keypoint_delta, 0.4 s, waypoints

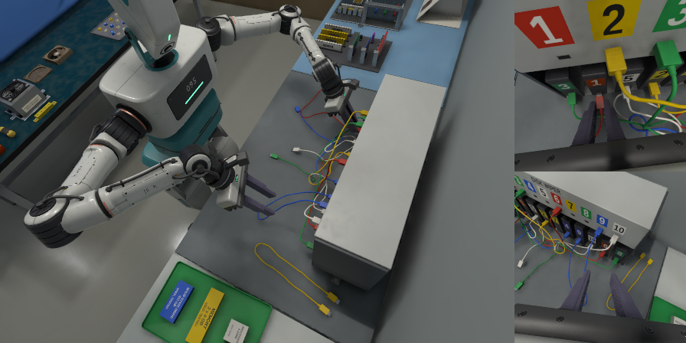R -61 750 352, 56 83 -5, -10 1 -100, 42. L 248 904 716, 46 86 -22, -45 0 -90, 16. Base. Camera 968, -11 85 52, 99 13 0

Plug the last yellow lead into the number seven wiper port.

R574498374498500506505499506 L501501500507499514493499486 B500500500
